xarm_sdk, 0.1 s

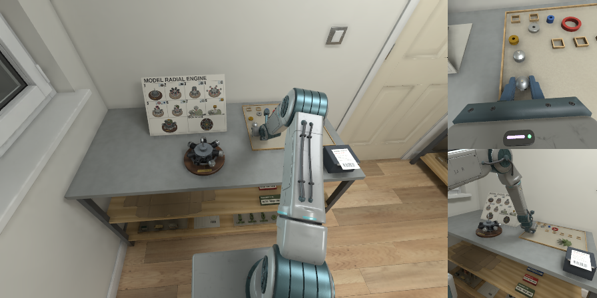R 778 -113 25, 71 1 -71, 2 -100 0, 29. Base. Head -5 48. Camera 2 143 767, 67 -6 -74, -9 -100 0
arm.set_servo_cartesian([777.5, -112.9, 24.5, 179.9, -45.1, 1.2])
arm.set_gripper_position(221)
base.move(0.0, 0.0, 0.0)
head.move(-4.9, 47.9)

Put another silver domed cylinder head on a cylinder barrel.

arm.set_servo_cartesian([777.7, -112.9, 26.3, 179.9, -45.0, 1.2])
arm.set_gripper_position(0)
